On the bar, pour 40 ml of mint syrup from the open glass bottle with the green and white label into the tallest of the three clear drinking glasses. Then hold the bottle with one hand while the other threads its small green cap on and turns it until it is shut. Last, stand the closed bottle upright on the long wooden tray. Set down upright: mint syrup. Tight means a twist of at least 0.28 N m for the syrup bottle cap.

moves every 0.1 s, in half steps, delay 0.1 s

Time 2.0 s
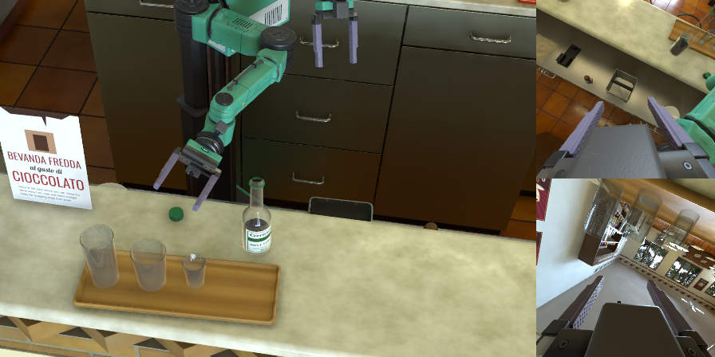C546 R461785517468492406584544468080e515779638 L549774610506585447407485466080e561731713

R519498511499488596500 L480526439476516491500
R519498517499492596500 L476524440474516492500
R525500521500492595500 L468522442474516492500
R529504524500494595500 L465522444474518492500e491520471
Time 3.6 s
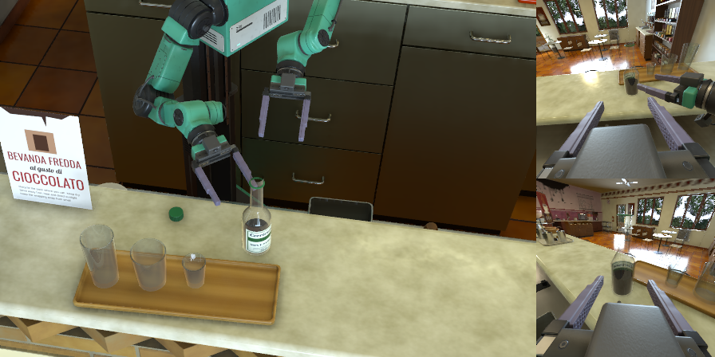C546 R492806537547524415412502452080e434829645 L516792569485537408401500516080e552750689

R502496504501498502500
hold
hold
hold
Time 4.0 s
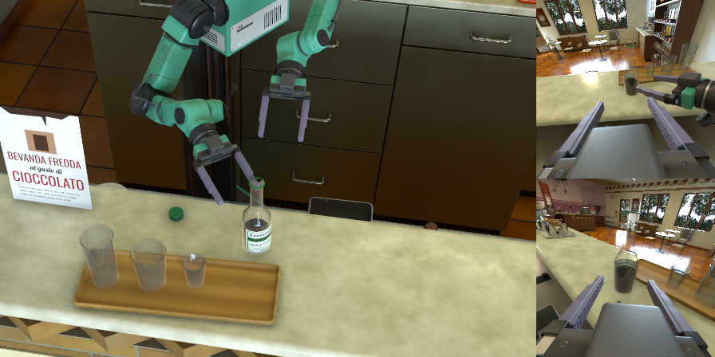C546 R493806537548526416413500450080e432827643 L516791569485537408401500516080e551750689

hold
R498494505 L500496509
R499492507
hold
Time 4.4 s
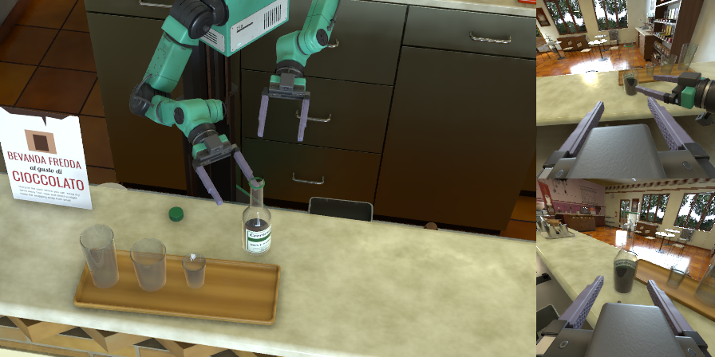C546 R493806537548526416413500450080e432827643 L515791569485537408401500516080e551750689

hold
hold
R507504492501500502500
R514510478504500503500
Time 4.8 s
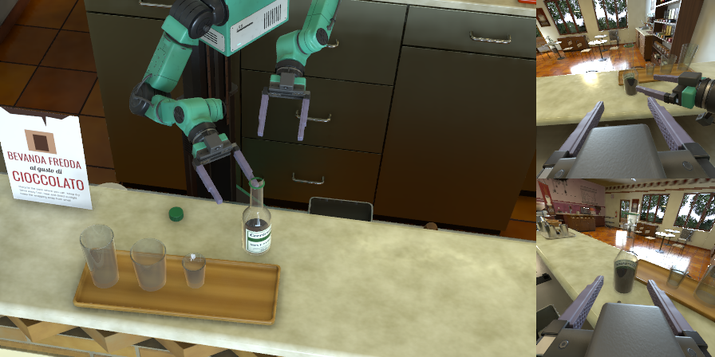C546 R493806537548526416413500450080e432827643 L515791570485537408401500516080e551750689

R523516460508500503500
R533520447509500505500
R536520441507500506500
R535514442504500505500
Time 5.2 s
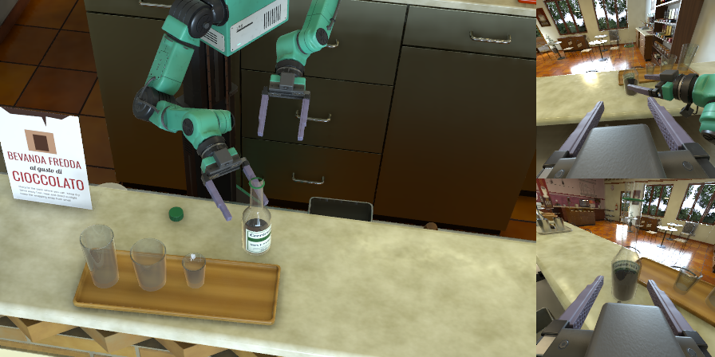C546 R499810527547532418413500450080e436824635 L515791569485537408401500516080e551750689

R529506453
R523502465500500500500
R516498477
R508496489
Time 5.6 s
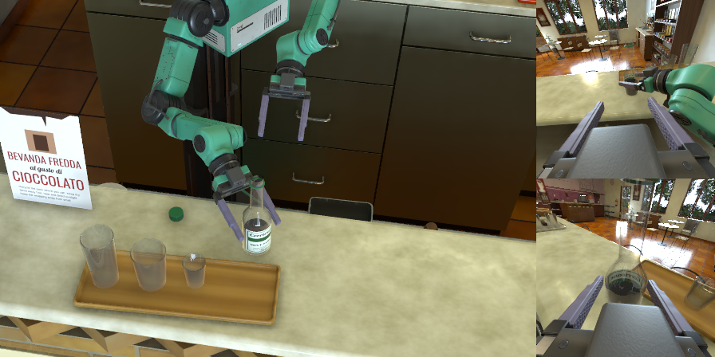C546 R505812516547534418413500450080e443819626 L516791569485537408401500516080e551749689

R504496498
hold
hold
R500498504500500500460
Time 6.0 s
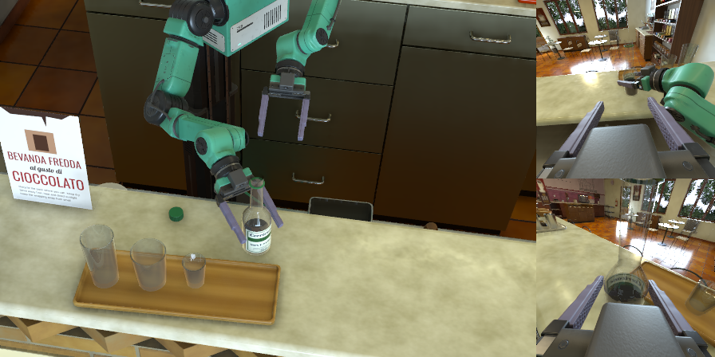C546 R506812515547534418413500450080e445818625 L515791569485537408401500516080e551749689

R500498504500500500460
R500496504500500500460
R500496504500500500490
R500496504500500500490
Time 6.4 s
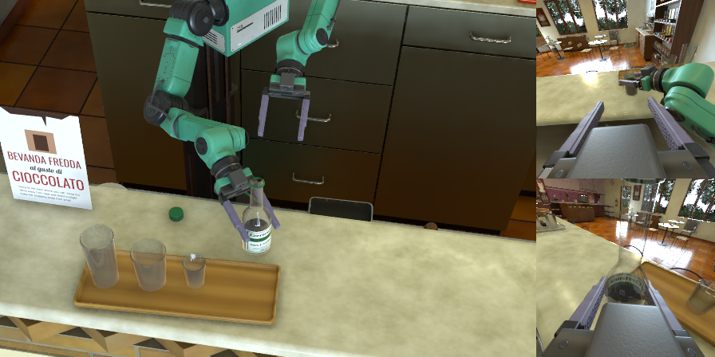C546 R506812515547534418413500450063e445818625 L516791569485537408401500516080e551749689

R500490504500500500490
R500482504
R500468504
R498458505
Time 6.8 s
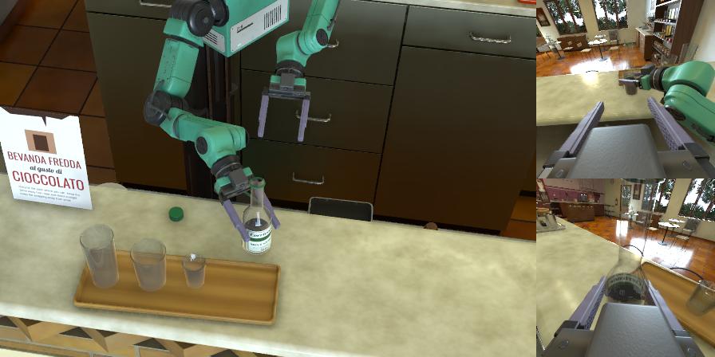C546 R506811515547535419413500450064e445818624 L516791569485538409401500516080e551749689

R497458508
R498468510
hold
R500490504
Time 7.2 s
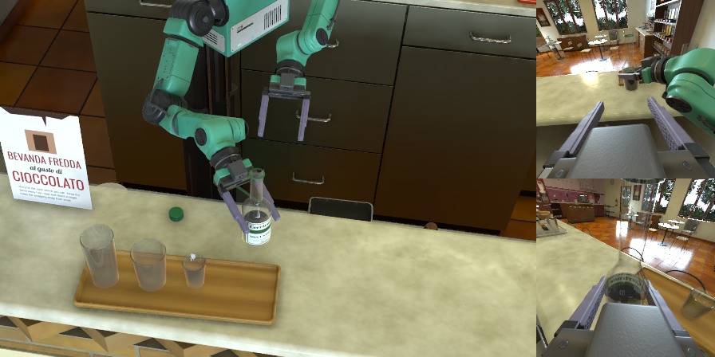C546 R506805515547535419413500450064e445816623 L516791569485537408401500516080e551749689

hold
hold
hold
hold
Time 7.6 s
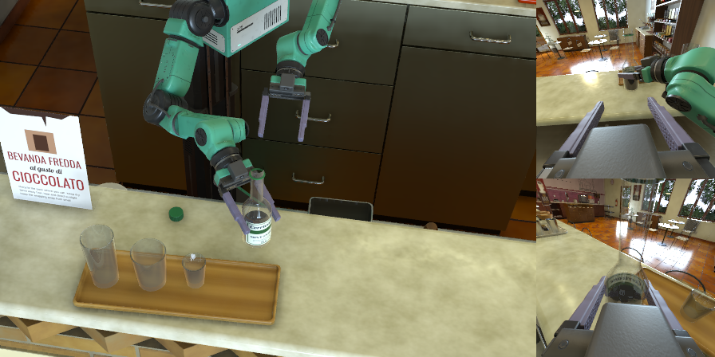C546 R506805514547535419413500450064e445816622 L516791569485538409401500516080e551749689

R499492512
R500492513
hold
hold
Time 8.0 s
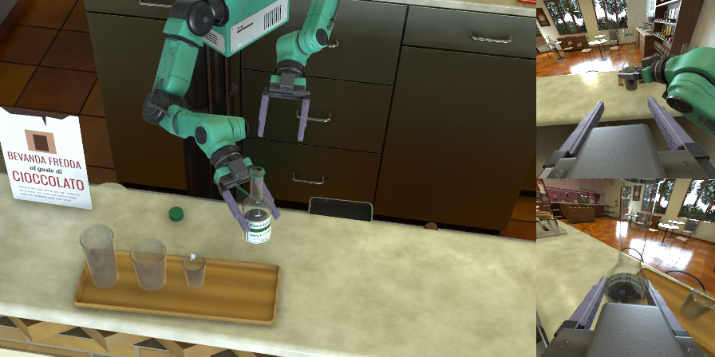C546 R506805515547535419413500450064e444816623 L516791569485538409401500516080e551749689

R497490504500502496500
R491486500501502493500
R485480496501504488500
R477474493500508482500
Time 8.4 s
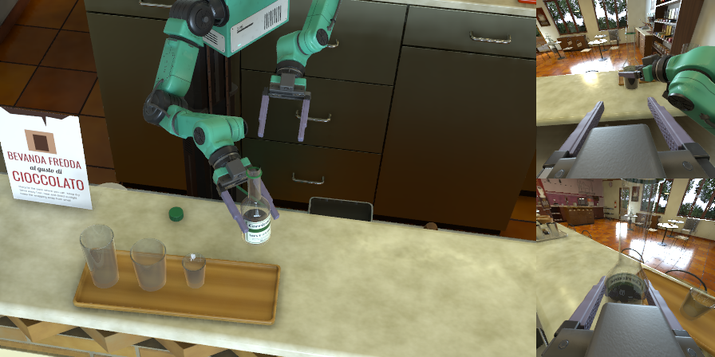C546 R505804514547533418413504451064e445816623 L516791569485538409401500516080e551749689

R471468489504510476500
R466466485504512471500
R462462480505514469500 L501496506
R461464478505516469500 L504494505
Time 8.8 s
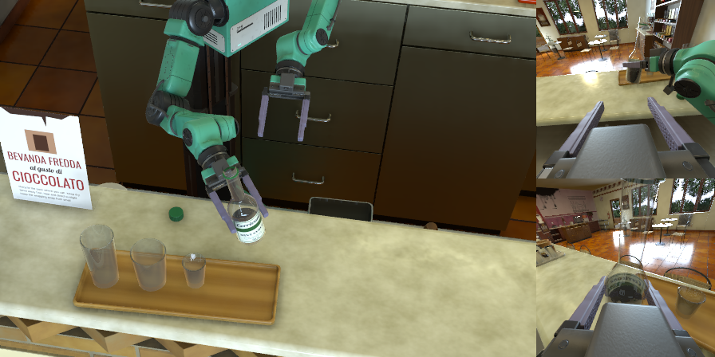C546 R498798510546527415412523459064e446816622 L515791569485538409401500516080e551749689

R461464478504516467500 L509490505500498500500
R460470481506514466500 L511486504502496499500
R458470482506514466500 L512482501502496499500
R458472480504514467500 L515482499503496501500
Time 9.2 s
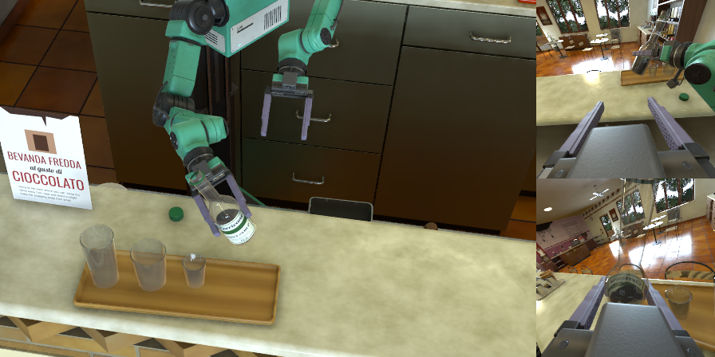C546 R489792504542520412417547471064e450816621 L518789568487539409401500514080e552750689

R459476479504514467500 L519478498504494500500
R460478481506516466500 L521478497504494500500
R460480481506516466500 L521478497504494498500
R459482479504514467500 L521476497504494498500
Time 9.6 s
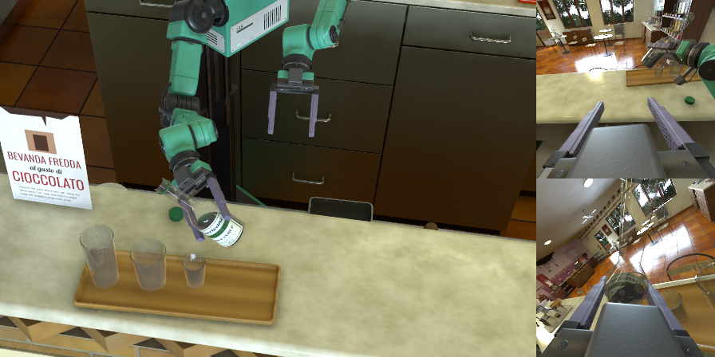C546 R480788498536514408429568482064e454814619 L522785566491542410401500510080e553753688

R458484482504514467500 L519476498503494501500
R458488482506514466500 L517478499503494501500
R458490482506514466500 L513482500502496499500
R458492482505514469500 L510486502502496499500
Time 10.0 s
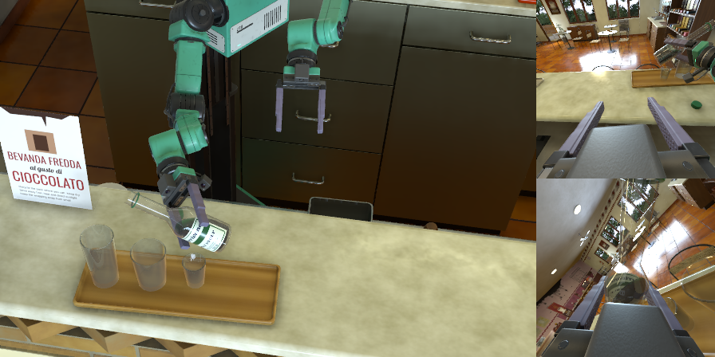C546 R471787491529510405448585492064e458812617 L526781564495545411400500506080e552754687

R460492481505514469500 L509490505
R464496484505514469500 L505490506
R471496489503512474500
R477496493502508481500
